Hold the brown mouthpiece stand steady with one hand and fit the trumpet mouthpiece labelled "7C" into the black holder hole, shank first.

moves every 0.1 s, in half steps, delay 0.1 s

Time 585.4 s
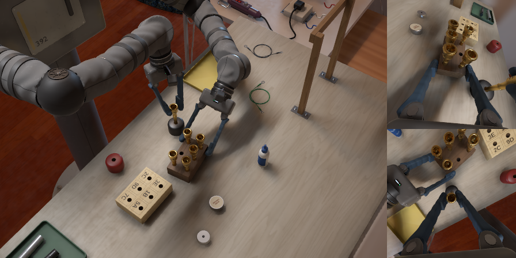C555 R472766456512597478413500450022e421680402 L487784435454557432413487548073e489751558

R500510500
R500522500
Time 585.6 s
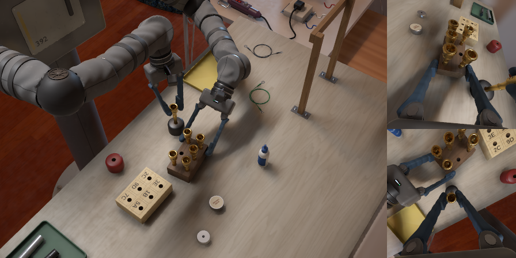C555 R472766456512597478413500450022e421680402 L487784435454557432413487548073e489751558

R500530500
R500530500
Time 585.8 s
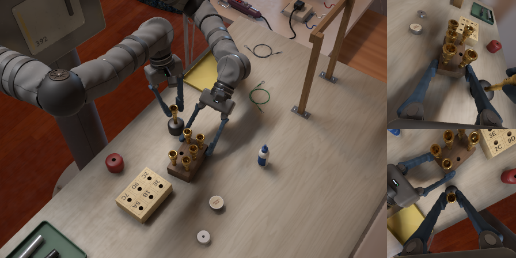C555 R472769456512597478413500450022e421682403 L487784435454557432413487548073e489751558

R500524500
R500520500
